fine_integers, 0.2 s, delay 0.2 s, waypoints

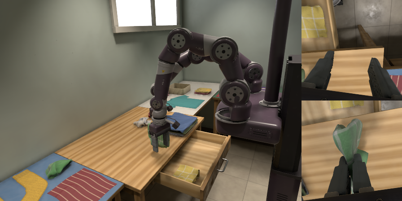R 478 88 967, 0 0 -100, -2 100 0, 11. L 357 269 972, 1 0 -100, 25 97 0, 60. Base. Camera -86 974 1485, 54 -78 -32, -84 -54 -7
47750,8776,96681,350,-31397,32,1087,35665,26901,97232,3953,31110,-4,5989,0,0,0

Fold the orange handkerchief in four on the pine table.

47671,8694,96732,572,-31387,-39,589,35656,26914,97246,3950,31112,52,6049,-9362,-5087,43
